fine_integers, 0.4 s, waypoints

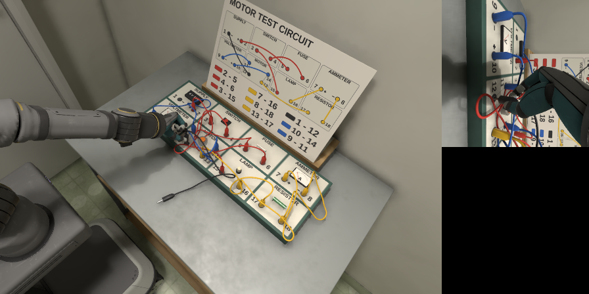R 515 -127 70, 29 -49 -82, 86 50 1, 1, tips 13 30 104, 13 50 106, 5 38 52. Base. Camera 219 -493 744, 42 33 -84, 67 -74 4
51506,-12726,7022,12901,22357,-3945,139,1315,3001,10405,1305,4986,10579,535,3814,5242,0,0,0

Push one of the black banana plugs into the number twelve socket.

51454,-12721,6716,12905,22369,-3940,0,1403,4307,10002,1555,3583,10077,532,3820,5240,-3,19,-1
